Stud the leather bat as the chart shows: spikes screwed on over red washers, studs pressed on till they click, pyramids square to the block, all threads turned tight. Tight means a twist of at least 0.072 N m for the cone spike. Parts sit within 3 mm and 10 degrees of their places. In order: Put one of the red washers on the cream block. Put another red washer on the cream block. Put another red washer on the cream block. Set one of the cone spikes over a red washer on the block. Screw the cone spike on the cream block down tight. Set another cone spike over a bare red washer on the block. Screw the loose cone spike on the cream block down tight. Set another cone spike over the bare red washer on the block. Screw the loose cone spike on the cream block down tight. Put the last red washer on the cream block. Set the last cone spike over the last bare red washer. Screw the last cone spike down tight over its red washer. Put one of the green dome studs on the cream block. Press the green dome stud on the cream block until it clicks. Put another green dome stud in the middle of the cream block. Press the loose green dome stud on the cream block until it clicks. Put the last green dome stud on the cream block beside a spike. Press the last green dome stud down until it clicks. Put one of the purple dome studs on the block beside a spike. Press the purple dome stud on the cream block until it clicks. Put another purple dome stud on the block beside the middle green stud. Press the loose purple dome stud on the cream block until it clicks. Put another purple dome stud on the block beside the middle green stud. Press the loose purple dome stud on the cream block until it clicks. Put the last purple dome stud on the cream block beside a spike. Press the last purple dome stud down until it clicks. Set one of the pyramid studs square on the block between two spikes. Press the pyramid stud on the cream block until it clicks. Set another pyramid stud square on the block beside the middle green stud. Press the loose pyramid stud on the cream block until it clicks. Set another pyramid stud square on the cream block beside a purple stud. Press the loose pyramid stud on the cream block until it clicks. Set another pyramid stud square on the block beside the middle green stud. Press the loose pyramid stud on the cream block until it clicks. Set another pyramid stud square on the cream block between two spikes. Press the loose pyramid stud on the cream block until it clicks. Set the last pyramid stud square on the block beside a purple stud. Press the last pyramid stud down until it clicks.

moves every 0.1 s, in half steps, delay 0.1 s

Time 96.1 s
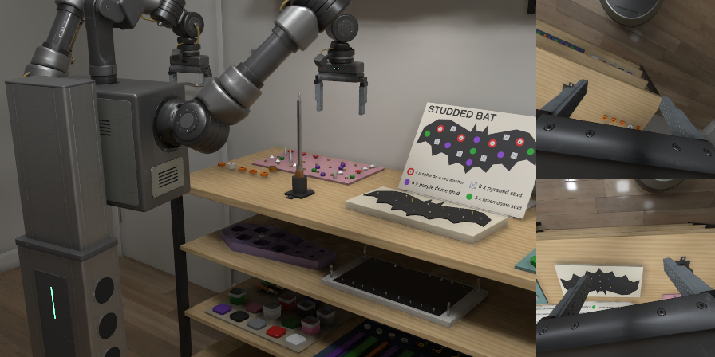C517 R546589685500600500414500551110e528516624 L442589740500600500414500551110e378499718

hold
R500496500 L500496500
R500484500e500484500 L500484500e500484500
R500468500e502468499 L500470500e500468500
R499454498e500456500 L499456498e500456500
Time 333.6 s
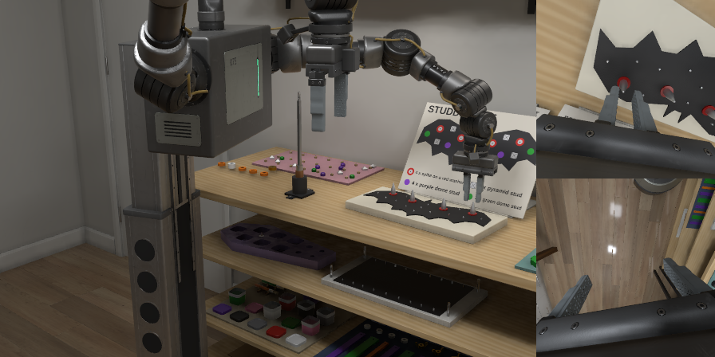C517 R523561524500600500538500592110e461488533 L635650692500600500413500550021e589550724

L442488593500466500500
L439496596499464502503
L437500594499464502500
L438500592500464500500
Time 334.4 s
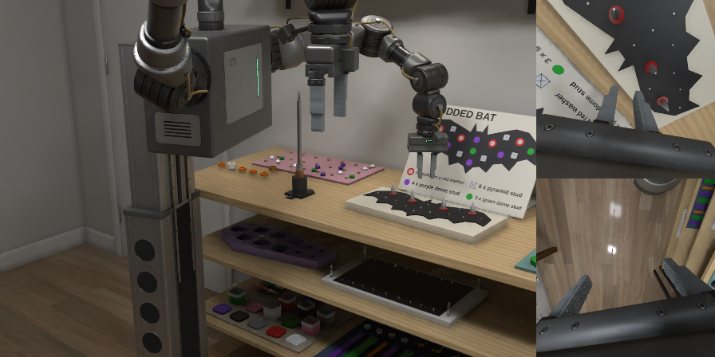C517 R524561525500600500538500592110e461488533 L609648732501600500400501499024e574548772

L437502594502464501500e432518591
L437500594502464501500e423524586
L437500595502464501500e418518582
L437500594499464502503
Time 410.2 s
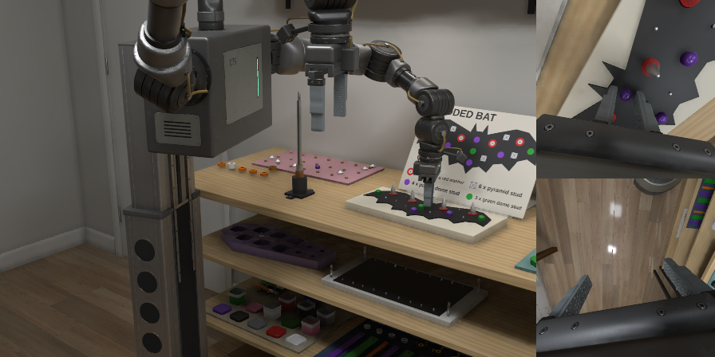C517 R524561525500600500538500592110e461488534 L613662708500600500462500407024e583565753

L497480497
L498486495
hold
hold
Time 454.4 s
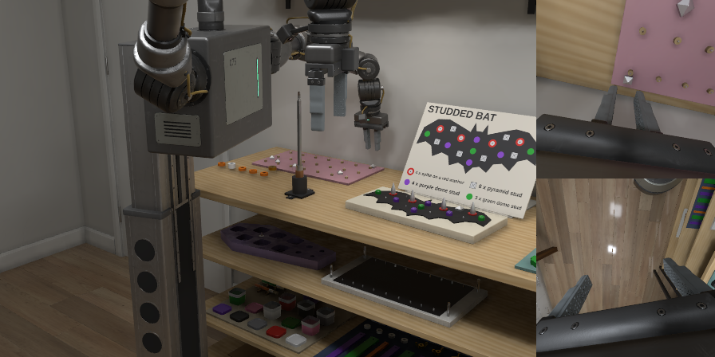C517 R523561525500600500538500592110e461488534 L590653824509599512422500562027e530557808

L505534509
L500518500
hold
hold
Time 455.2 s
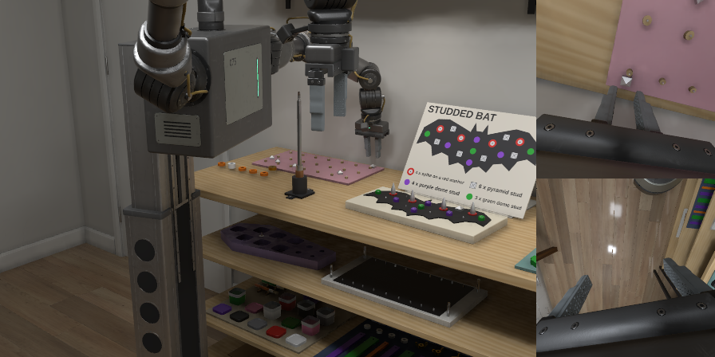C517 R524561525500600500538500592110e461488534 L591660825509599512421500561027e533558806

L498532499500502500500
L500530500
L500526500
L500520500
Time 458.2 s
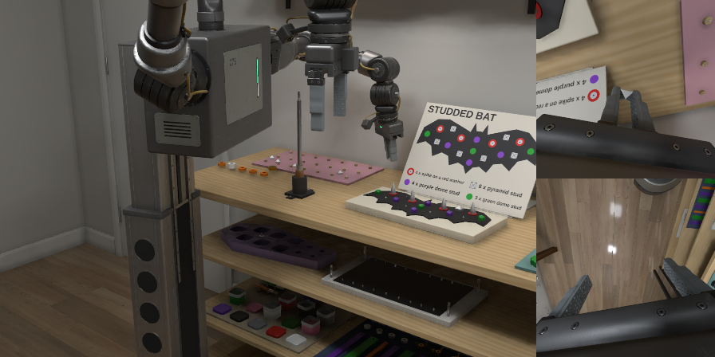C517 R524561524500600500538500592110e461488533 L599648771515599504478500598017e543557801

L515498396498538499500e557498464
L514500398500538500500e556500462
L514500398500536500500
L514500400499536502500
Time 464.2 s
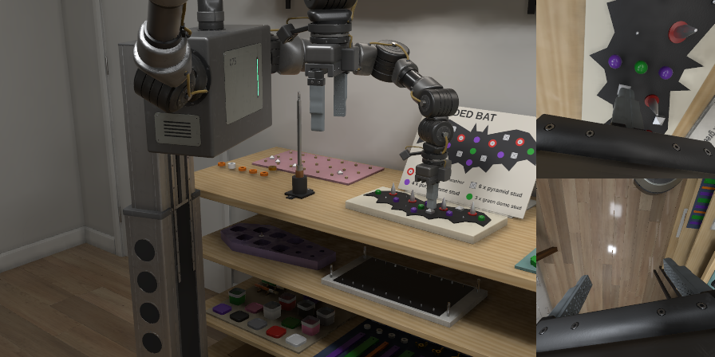C517 R523561524500600500538500592110e461488534 L611660692500600500572500570000e587564741

L500510500
L499514502
L499518502
L501518503
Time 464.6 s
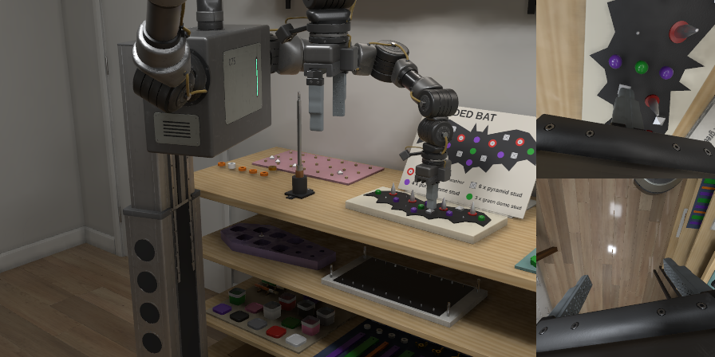C517 R523561524500600500538500592110e461488533 L611660692500600500572500570000e587564740

hold
L499510502
L499504502
L499502502
hold
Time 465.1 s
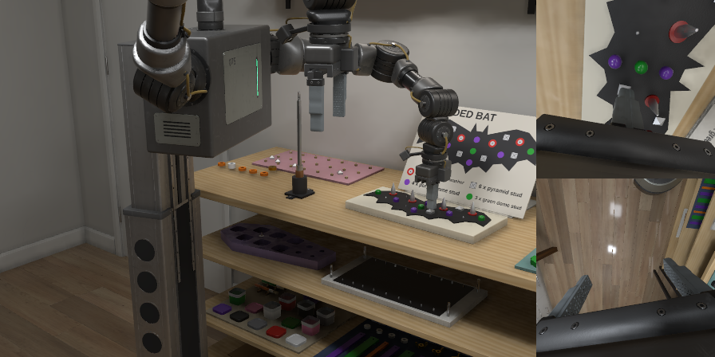C517 R524561524500600500538500592110e461488534 L611660692500600500572500570000e587564741

hold
L500488500
L499472504
L495450513500496500500
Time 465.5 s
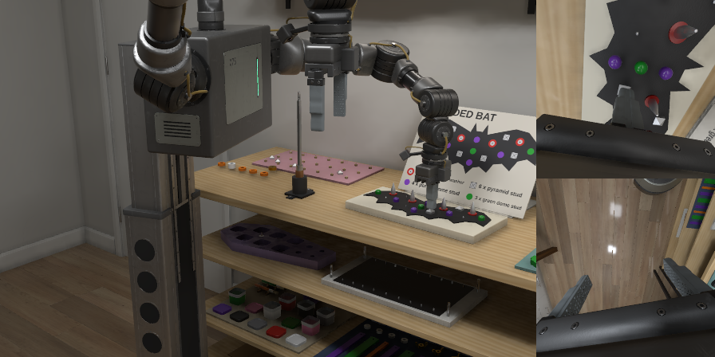C517 R524561524500600500538500592110e461488534 L611658692500600500572500570000e587562741

L486440531500492500510
L475452559500486500507e483468564
L463474584500480500508e470480587
L455492598499478502500e459490598
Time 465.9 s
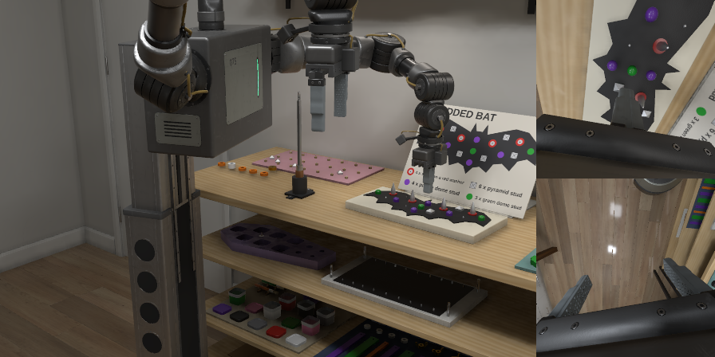C517 R523561524500600500538500592110e461488534 L606648704500600500565500576008e583556755

L456498601499476502500
L455500603499476502504
L455500598502476501505
L452500599502476501500
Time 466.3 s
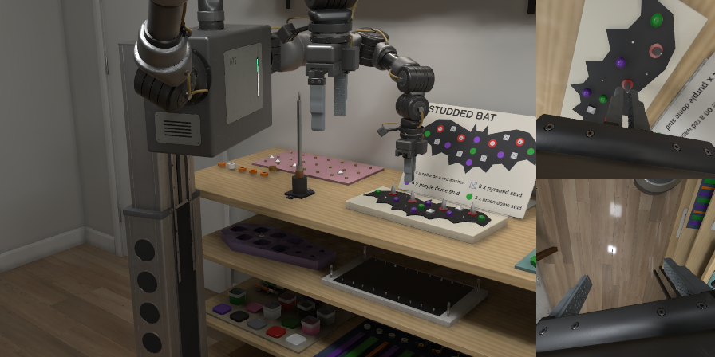C517 R524561525500600500538500592110e461488533 L596648725500600500550500586011e571556775

L452500599500478500503
L454500600500478500500
L456500601500476500500
L456500601500476500500
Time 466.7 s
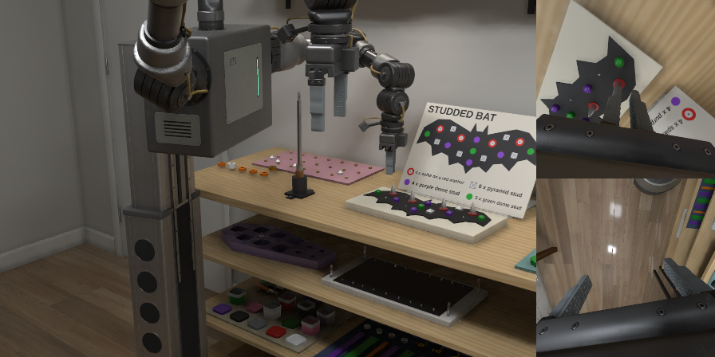C517 R524561525500600500538500592110e461488533 L586648746500600500535500594014e555557793

L454500600500476500505
L454500600500476500500
L454500600502476501500
L455500598501476503500
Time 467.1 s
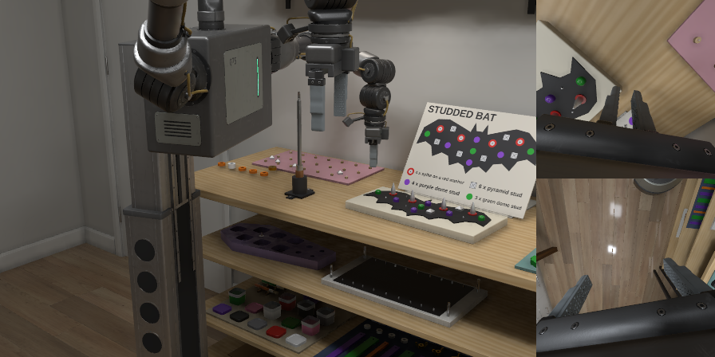C517 R523561525500600500538500592110e461488533 L577648768500600500518500598019e535556805

L455500598499476502505e410504533
L455500598500476500500
L455502598501476498503e417494525
L455502598502478501500
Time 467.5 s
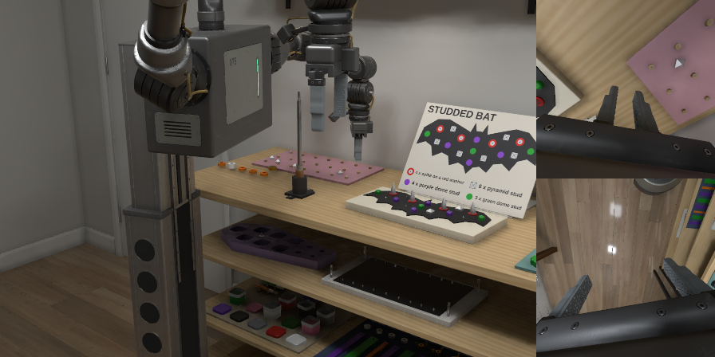C517 R524561525500600500538500592110e461488534 L567648789500600499500501600027e516556812

L458506595502478501500
L466526577500482500500
L474544556500486500500
L488544530
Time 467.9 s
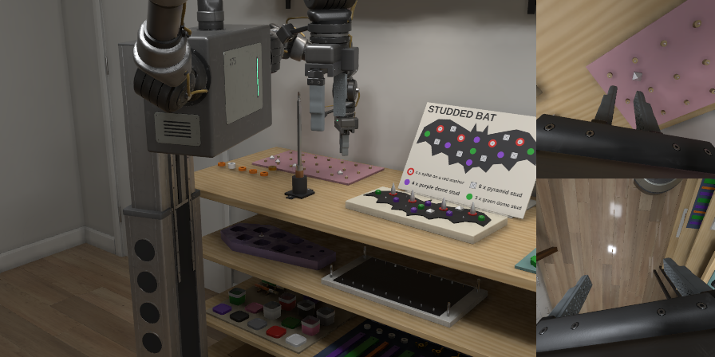C517 R523561525500600500538500592110e461488533 L559653806500600499487501599027e507555814

L498532510
L499518502
hold
hold
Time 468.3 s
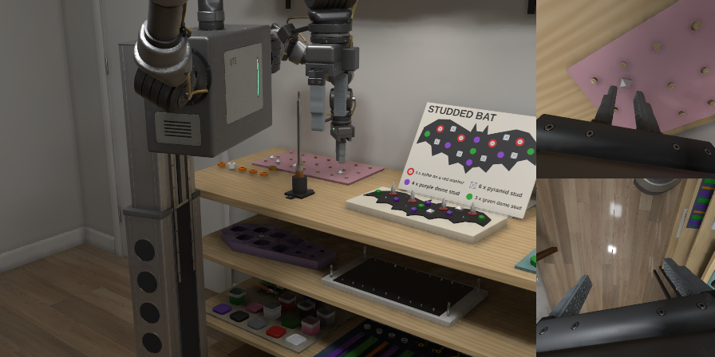C517 R524561524500600500538500592110e461488533 L559658807500600500486500599027e509555813

hold
L501506498
L501516498
L503526499
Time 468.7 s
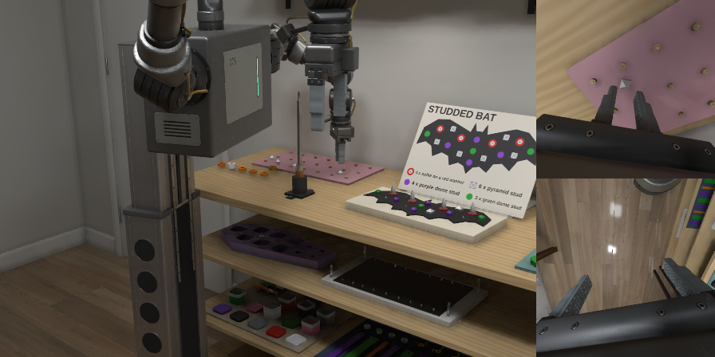C517 R523561525500600500538500592110e461488533 L559659807500600500486500599027e509555813

L500532500500502500500
L500530500
L500526500
L500520500
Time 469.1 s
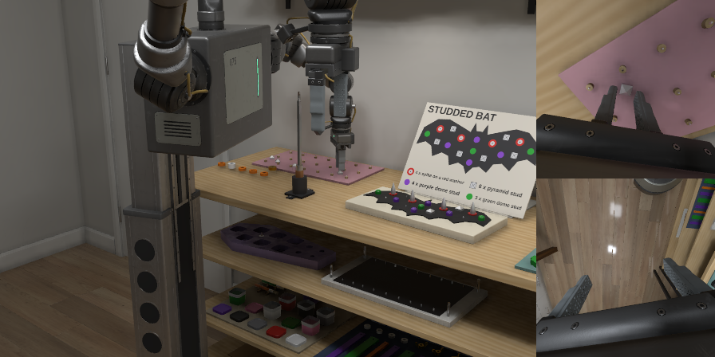C517 R524561525500600500538500592110e461488533 L559665807500600500487500599027e513556813

L500514500
hold
L500502500
hold
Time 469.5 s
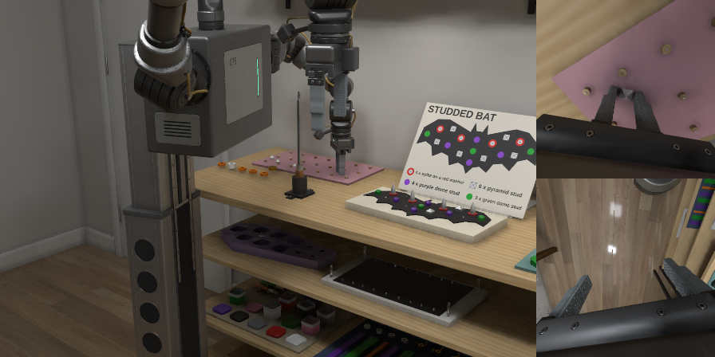C517 R524561525500600500538500592110e461488533 L559668807500600500487500599027e514557812

L500500500500500500473
hold
hold
hold
hold
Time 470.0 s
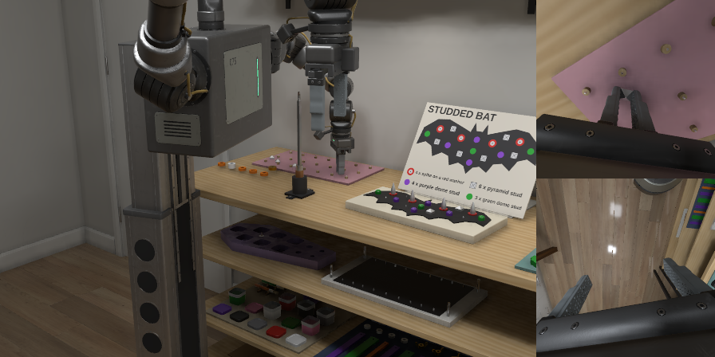C517 R524561525500600500538500592110e461488533 L559668807500600500487500599017e514557812

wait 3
L498486499
L498468499e474502505
L500444500
L502428494
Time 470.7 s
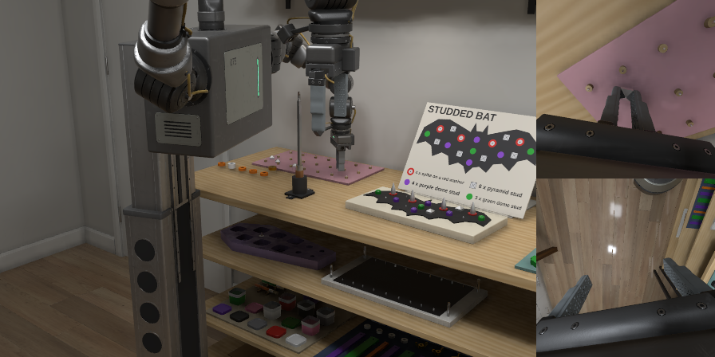C517 R524561525500600500538500592110e461488534 L559661807500600500487500599017e510556813

L515424472500506500500
L530434445500512500500
L543460422501516503500
L553488409501518503500
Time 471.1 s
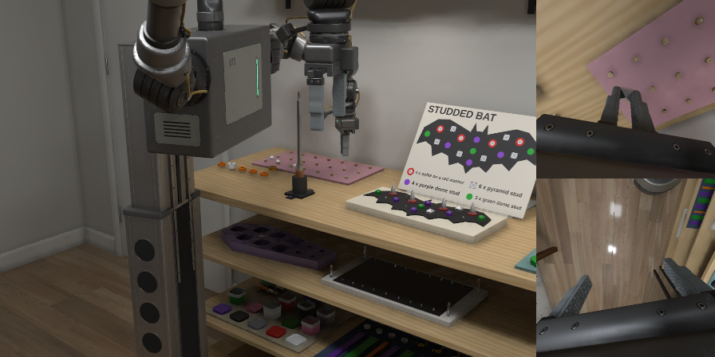C517 R523561524500600500538500592110e461488534 L566648794500600500496500600017e512554813

L556500402499520502500
L555500403498522499500
L553500403498522499500
L551500402500520500500
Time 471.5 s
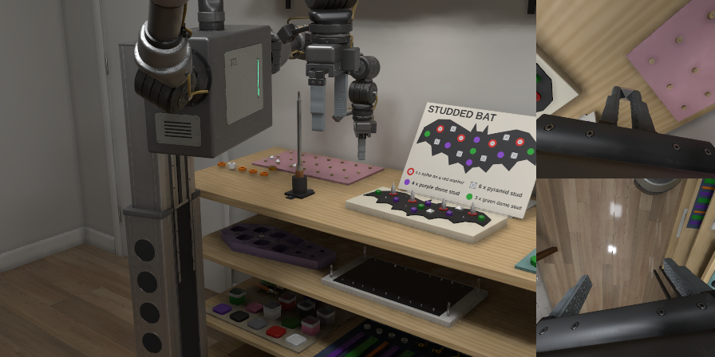C517 R524561525500600500538500592110e461488534 L576648777500600500509500600017e530556808

L554500401500520500500
L555500403500520500500
L554500405500520500500e588502445
L553498405500520500500e588500436
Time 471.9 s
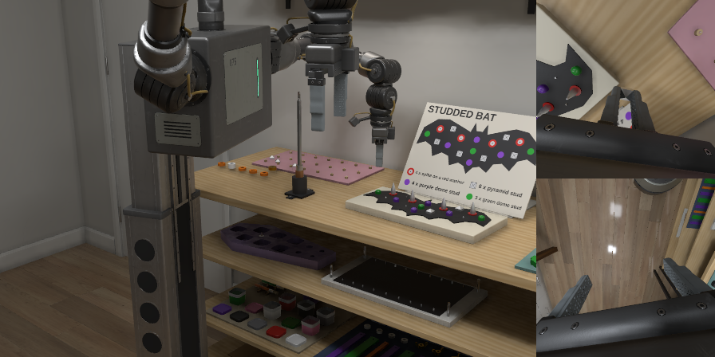C517 R524561524500600500538500592110e461488534 L588648756499600500524500597017e550558797

L555498403498520499500e583500432
L553500403498520499500e578498427
L553500403500520500500e571500423
L553498403501520498500e572502415
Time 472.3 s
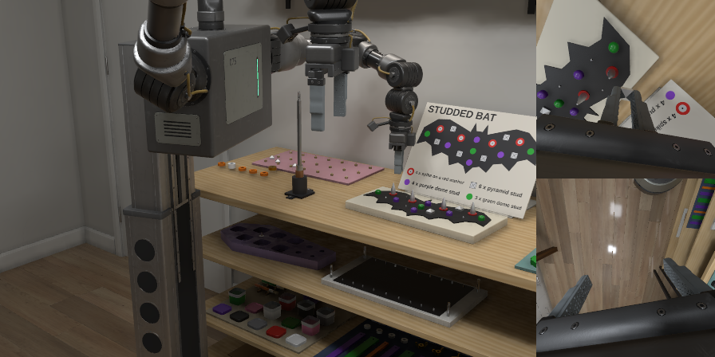C517 R524561525500600500538500592110e461488533 L599648736500600500538500593017e567557781

L553500403500520500500e568496409
L553500405500520500500e558484407
L553498405499520497500
L554498405499520497500
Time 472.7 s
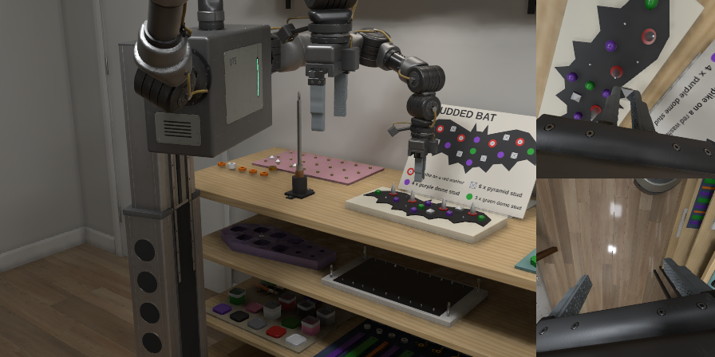C517 R524561524500600500538500592110e461488533 L612648712500600500553500585017e580556761

L554500405500520500500
L553500403500520500500
L553500403501520498500
L551502408501520498500
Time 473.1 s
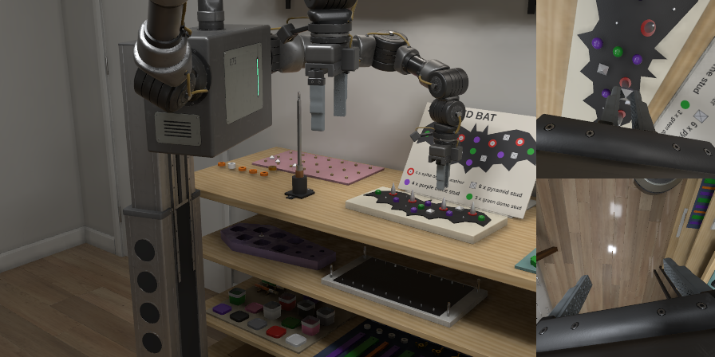C517 R524561525500600500538500592110e461488533 L622648694500600500563500577017e588557738

L544512421500518500500
L536526437498514499500
L522532461499508497500
L510530487
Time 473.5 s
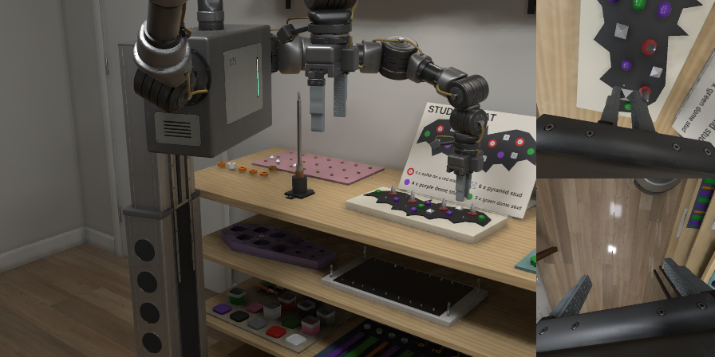C517 R524561524500600500538500592110e461488533 L630653680500600500571500570017e589560720

L503518499
hold
hold
hold
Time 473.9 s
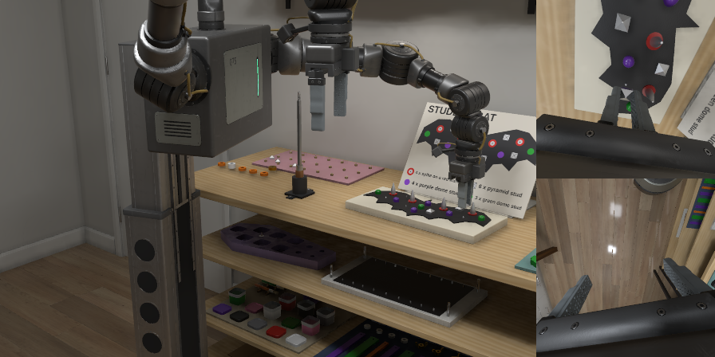C517 R524561525500600500538500592110e461488533 L630655680500600500571500570017e589562719

L500508500
L499520502e500506494
L499528502
L500528500
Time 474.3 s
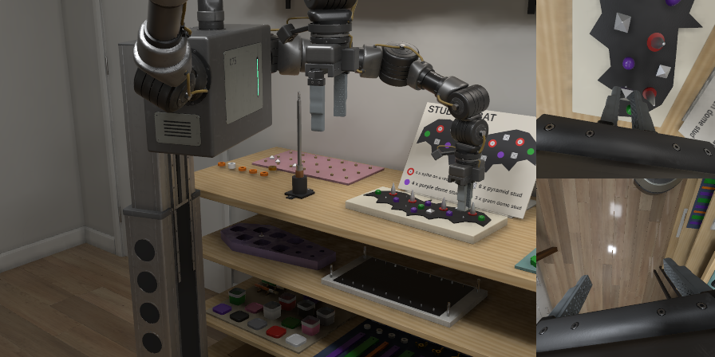C517 R524561524500600500538500592110e461488533 L630658681500600500571500570017e589563718

L498524499
L500518500
L501512498
L500508500
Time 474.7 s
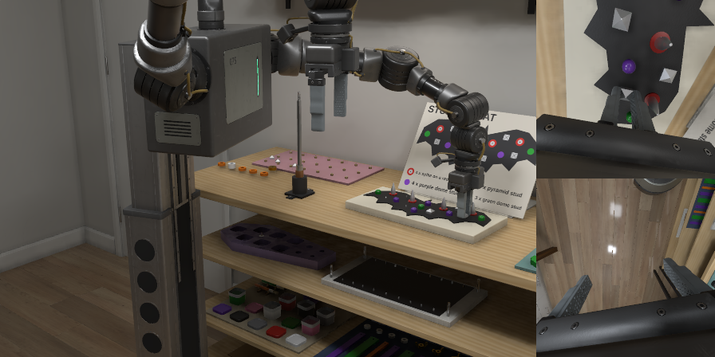C517 R524561524500600500538500592110e461488533 L630663680500600500571500570017e589566717

L500504500
hold
hold
L500504500499500502510
L500504500500500500507
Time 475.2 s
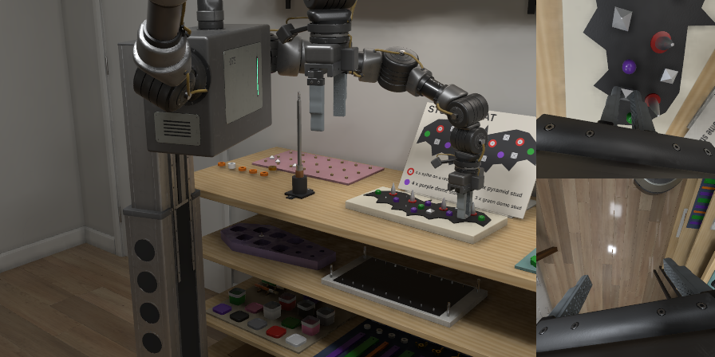C517 R523561525500600500538500592110e461488533 L630663680500600500571500570020e589566716

L500504500500500500500
hold
L497496501
L497486501
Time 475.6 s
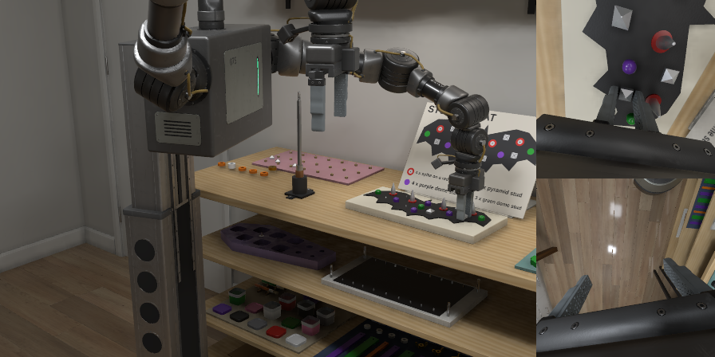C517 R524561524500600500538500592110e461488533 L630663680500600500571500570024e589567716

L500478500
L504480501
L505486504
hold
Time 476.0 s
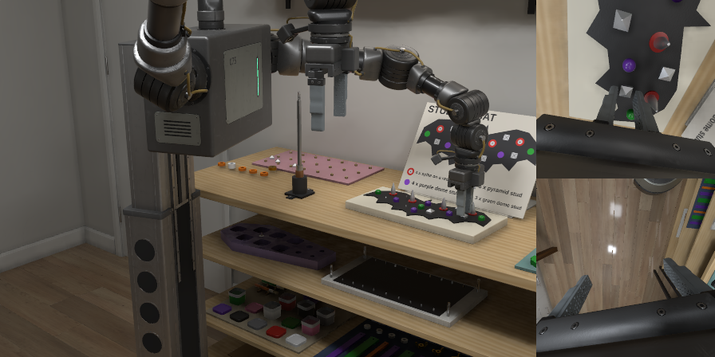C517 R524561524500600500538500592110e461488533 L631659681500600500571500570024e589564718

L501498503
L499500502500500500476
hold
hold
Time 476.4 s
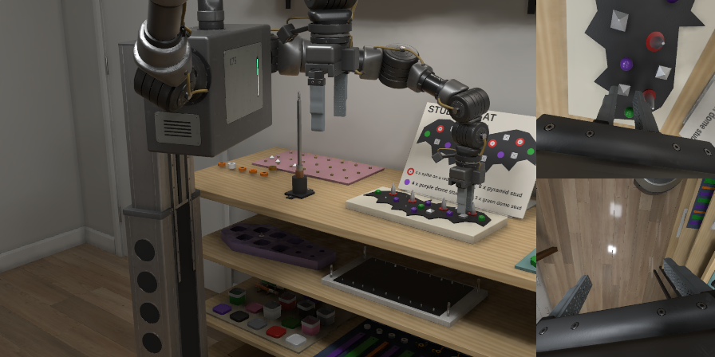C517 R524561524500600500538500592110e461488533 L631659681500600500571500570015e589564718

hold
hold
hold
hold
L500504500
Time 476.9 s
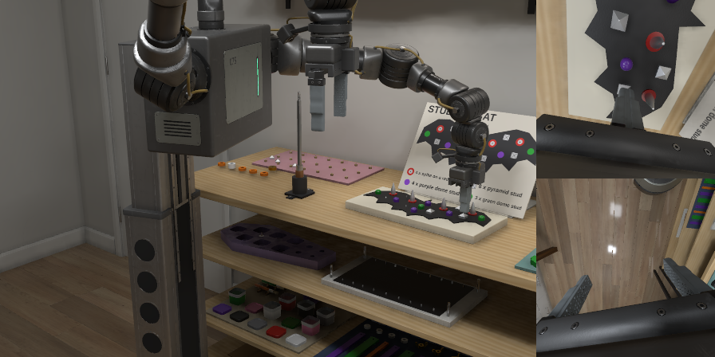C517 R524561524500600500538500592110e461488533 L631659681500600500571500570000e589564718

L500508500
hold
L500502500
hold
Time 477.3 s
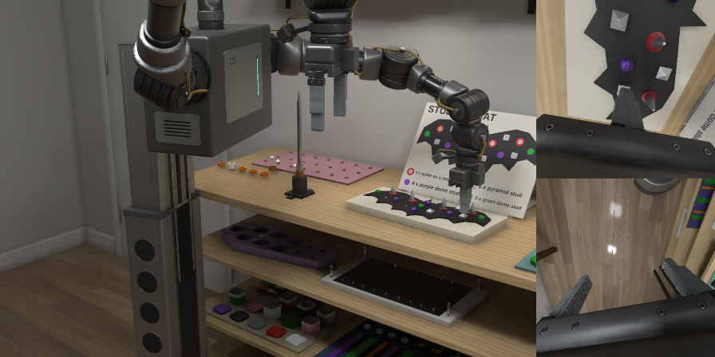C517 R523561524500600500538500592110e461488533 L631660681500600500571500570000e589565718

hold
L500508500
L500512500
L500514500
L500518500
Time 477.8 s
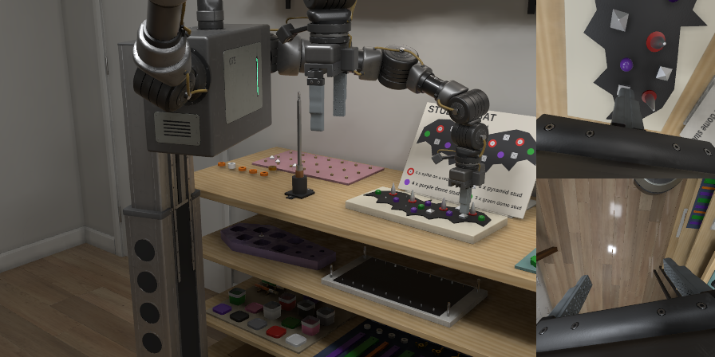C517 R523561524500600500538500592110e461488533 L631660681500600499571500570000e589565717

hold
hold
L500510500
L500504500
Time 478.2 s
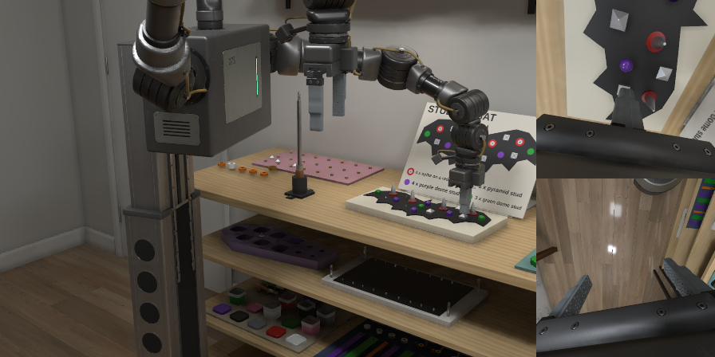C517 R523561525500600500538500592110e461488533 L631660681500600500571500570000e589565717

L500502500
hold
hold
L500488500
L499472502
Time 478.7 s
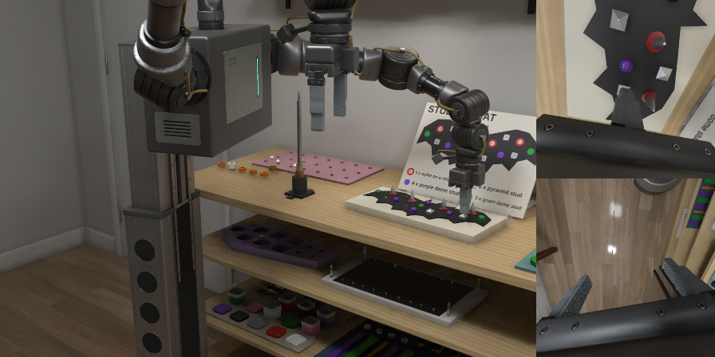C517 R523561524500600500538500592110e461488533 L631660681500600500571500570000e589565718

L493450512500498500500
L480440529500496500510
L460450553500492500506e496458587
L444476577500488500505
